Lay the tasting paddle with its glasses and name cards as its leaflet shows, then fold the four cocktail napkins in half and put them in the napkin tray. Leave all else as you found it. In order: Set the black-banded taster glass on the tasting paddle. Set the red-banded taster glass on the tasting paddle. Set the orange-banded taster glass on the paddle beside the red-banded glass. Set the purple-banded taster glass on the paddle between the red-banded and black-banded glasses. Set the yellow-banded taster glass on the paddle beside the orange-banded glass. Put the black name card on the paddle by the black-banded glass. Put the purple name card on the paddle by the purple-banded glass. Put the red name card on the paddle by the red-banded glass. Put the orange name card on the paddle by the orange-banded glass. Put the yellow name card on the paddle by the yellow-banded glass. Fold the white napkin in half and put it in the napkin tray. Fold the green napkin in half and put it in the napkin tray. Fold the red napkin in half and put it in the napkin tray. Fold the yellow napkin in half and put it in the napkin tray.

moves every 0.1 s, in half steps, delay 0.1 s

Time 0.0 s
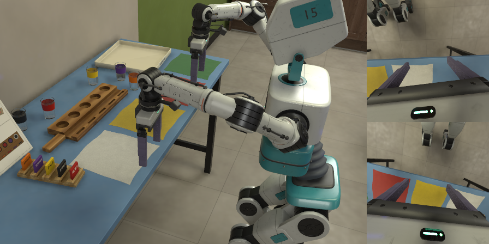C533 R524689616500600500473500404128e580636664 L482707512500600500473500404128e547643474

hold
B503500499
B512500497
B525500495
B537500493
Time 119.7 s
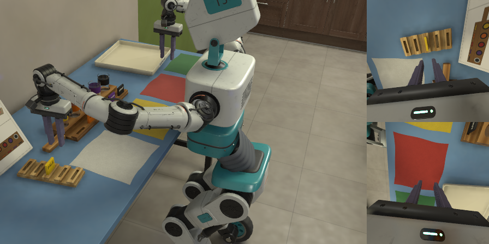C533 R491708702499600500407499536040e563653723 L398718534500600500403500524028e462663497

L482518446500496500500
L487530456
L492546472
L494558485
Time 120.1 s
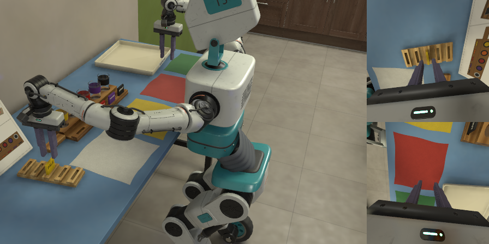C533 R491708702499600500407499535040e563653723 L395725522500600501403500523028e463667493

L497554495
L499540497e501506496
L500520500
hold
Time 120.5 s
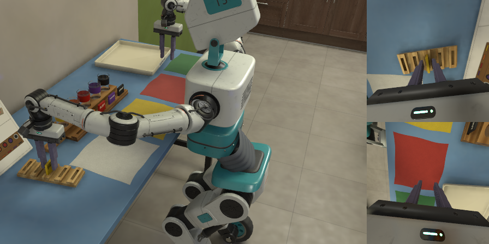C533 R491708702500600500407499536040e563653723 L394734522500600500403500523028e463670492

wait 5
L500500500500500500472
hold
hold
hold
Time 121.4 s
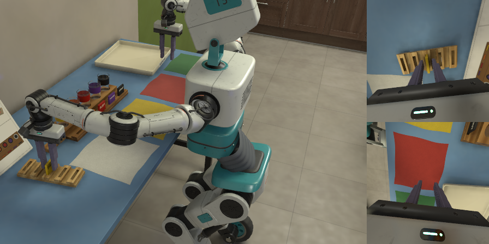C533 R491708702499600500407499535040e563653723 L394734522500600500403500523014e463670492

hold
hold
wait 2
L500484500
L501464503
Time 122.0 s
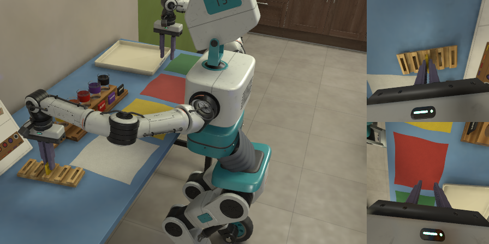C533 R491708702499600500407499535040e563653723 L394734522500600500403500523007e463670492

L502450513
L506450527
L508466540498504499500
L510484552498508499500
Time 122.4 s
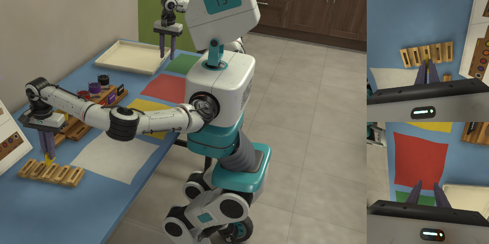C533 R491708702499600500407499536040e563653723 L395724526499600500403499523007e463667494

L514494561500510500500
L514496568500510500500e489486522
L514496574500510500500e486482529
L513496576500510500500e486486531
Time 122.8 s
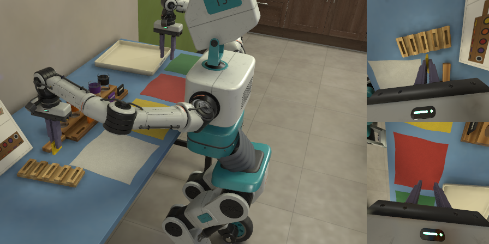C533 R491708702499600501407499535040e563653723 L398722542499600499405500531007e460663500

L514498574503510499500e486490531
L514500572503508499500
L513502570
L512504567
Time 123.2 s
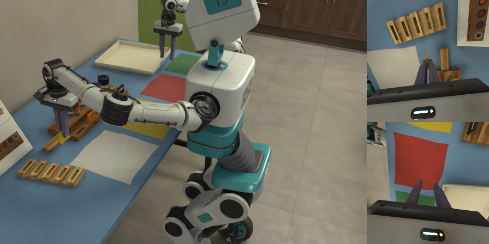C533 R491708702500600500407499535040e563653723 L401722557500600499407500536007e456661507

L512506567500500500500
L514508568e487488540
L517510569
L519512565
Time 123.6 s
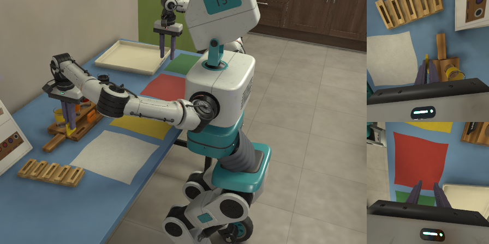C533 R491708702499600501407499535040e563653723 L404724572500600499407500536007e453659516

L519516559
L517520550
L512524533
L505526516
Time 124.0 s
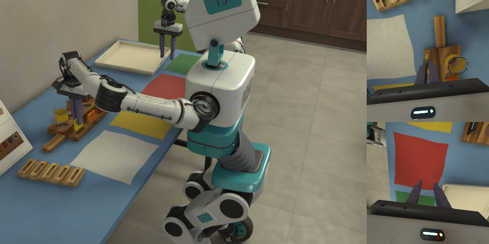C533 R491708703499600500407499535040e563653723 L408728583500600499407500536007e451660522

L501518504
hold
hold
hold
hold
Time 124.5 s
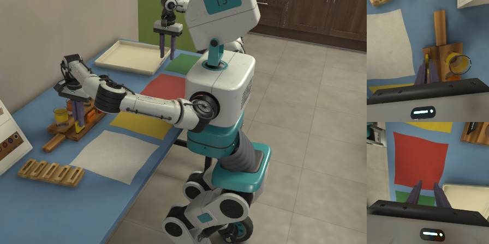C533 R491708702499600500407499536040e563653723 L408730583500600500407500536007e450661522

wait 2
L500500500
L499504502
L499506502
L500508500500502500500
L500508500
L500506500
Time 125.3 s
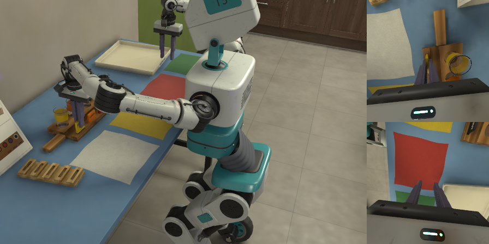C533 R491708702499600500407499536040e563653723 L408731584500600500407500537007e450662522

L500506500
L500508500
L500508500e502496501
L500508500
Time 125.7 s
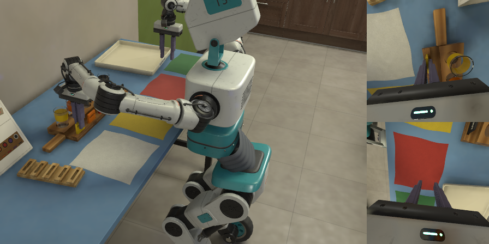C533 R491708702499600500407499536040e563653723 L408733584500600500407500537007e450662522

hold
hold
L500502500
hold
hold
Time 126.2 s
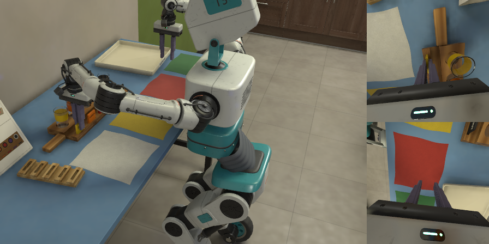C533 R491708702499600500407499535040e563653723 L408734584500600500407500537007e450662522

L500502500500500500525
hold
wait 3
L500500500
hold
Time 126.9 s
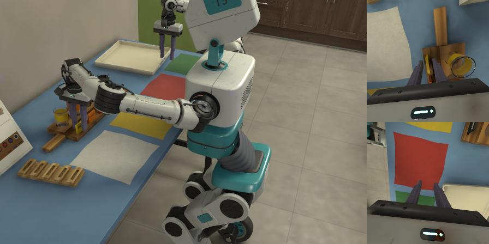C533 R491708702499600500407499535040e563653723 L408734584500600500407500537032e450662522

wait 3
R500496500 L500494500
R500484500e498480499 L500482500e501484498
R500466500e498462499 L500466500e500466500
R500452500e498454499 L500454500e500456500
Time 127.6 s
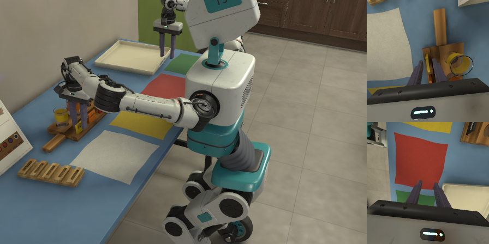C533 R491704702500600500407499536040e563649723 L408730584500600500407500537032e450658522

R500448500e498454499 L500448500e502454501
R500452500e498456499 L500452500e500454500
R500456500e498456499 L500456500e500456500
R500464500e500458500 L500464500e500460500
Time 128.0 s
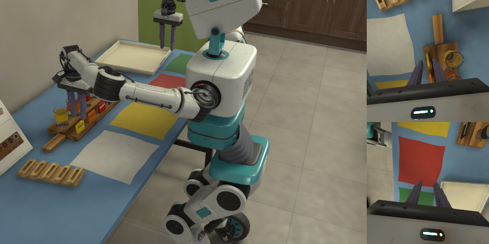C533 R491693702499600500407499536040e562640722 L408719584500600500407500537032e450648522

R500478500e499468502 L500478500e498470499
Le497488501
hold
hold
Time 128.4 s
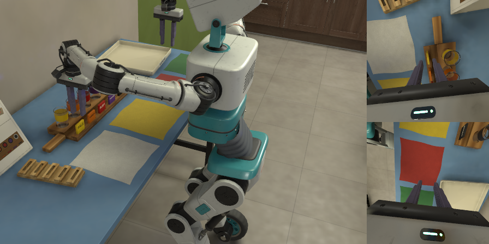C533 R491691702500600500407499535040e563636723 L408717584500600499407500537032e450645522

R500498500
hold
B499500505
B499500518
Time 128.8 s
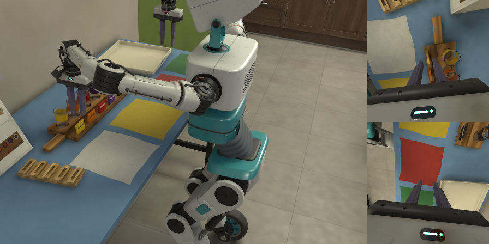C533 R491691702499600500406499535040e562636723 L408716583500600500407500536032e450645521

L501500498 B500500535
R499500497 B500500550
R497500497 L499502497 B500500559
L501500498 B500500561
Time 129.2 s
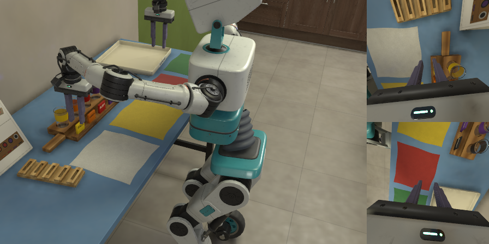C533 R479691694500600500403499524040e550636723 L410717566500600500403500526032e457645512

L501500498 B500500556
B500500544
B500500527
R501500503 L501498504 B500500510
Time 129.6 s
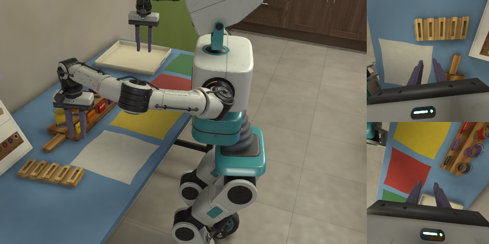C533 R463691680500600501400500508040e526636720 L416717543500600500400500510032e474645495

hold
R501500503
hold
hold
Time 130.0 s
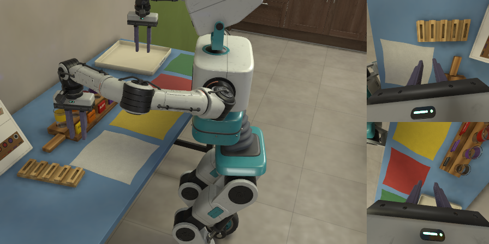C533 R463691681499600500400499508040e527636720 L416716543500600500400500510032e474645495

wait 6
R499500497500500500504 L501500498500500500512
R498502480500502500500 L506500496500502500500
R497506459 L512500489500506500500
R494510441500504500500 L518502485500508500500
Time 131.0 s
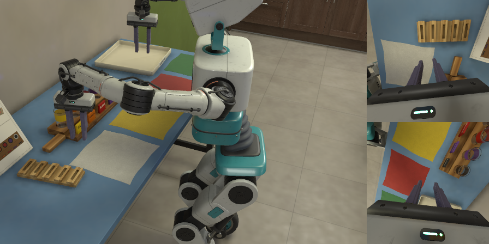C533 R463691678499600500400499509040e526635719 L417716543500600499401500511035e474645495

R492512428500504500500 L521502482500508500500
R491512424500504500500e463470465 L523504482500510500500
R491514424500506500500e463470460 L523504482500510500500
R491516424498506499500e463476460 L520504483501510498500
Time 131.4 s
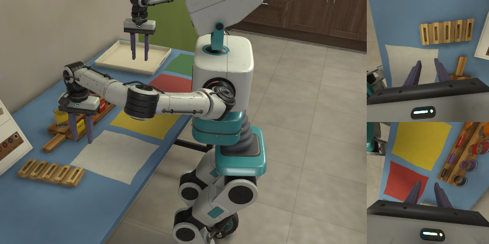C533 R461694660500600501401499513044e516628711 L422717538499600500402499519044e478645488

R493518424498506499500e461480460 L520504485501510498500
R493520426e461482460 L520506485500510500500
R493520426497504501500e462484456 L520508485500510500500
R493520426497506501500 L519510487500510500500
